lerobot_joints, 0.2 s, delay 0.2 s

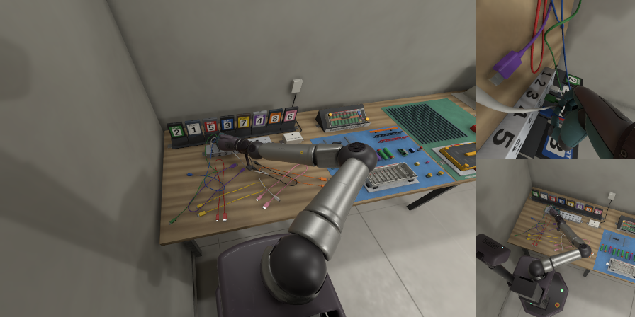R joints 51 87 65 99 143 10 54, 675 80 69, 91 0 -41, -1 100 0, 0, tips 18 35 105, 20 49 106, 7 43 73, -10 40 65, -21 39 58. Torso joints 684. Base. Camera 16 138 763, 60 -12 -79, -19 -98 0
{"j1.pos": 50.7, "j2.pos": 87.1, "j3.pos": 64.9, "j4.pos": 99.4, "j5.pos": 142.6, "j6.pos": 10.0, "j7.pos": 54.4, "grip.pos": 0, "thumb_x.pos": 17.7, "thumb_y.pos": 35.4, "thumb_z.pos": 105.2, "index_x.pos": 19.7, "index_y.pos": 48.6, "index_z.pos": 106.2, "middle_x.pos": 6.5, "middle_y.pos": 43.4, "middle_z.pos": 72.9, "ring_x.pos": -9.8, "ring_y.pos": 40.0, "ring_z.pos": 65.3, "little_x.pos": -21.5, "little_y.pos": 39.3, "little_z.pos": 58.4, "t1.pos": 684.4, "forward.pos": 0.0, "left.pos": 0.0, "turn_left.pos": 0.0}

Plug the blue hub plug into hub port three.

{"j1.pos": 50.9, "j2.pos": 89.3, "j3.pos": 64.6, "j4.pos": 98.6, "j5.pos": 141.0, "j6.pos": 10.0, "j7.pos": 53.7, "grip.pos": 0, "thumb_x.pos": 20.0, "thumb_y.pos": 53.4, "thumb_z.pos": 95.5, "index_x.pos": 23.5, "index_y.pos": 33.0, "index_z.pos": 94.6, "middle_x.pos": 6.6, "middle_y.pos": 43.2, "middle_z.pos": 71.0, "ring_x.pos": -9.7, "ring_y.pos": 39.9, "ring_z.pos": 63.6, "little_x.pos": -20.8, "little_y.pos": 39.0, "little_z.pos": 56.8, "t1.pos": 683.9, "forward.pos": -0.1, "left.pos": -0.1, "turn_left.pos": 0.0}
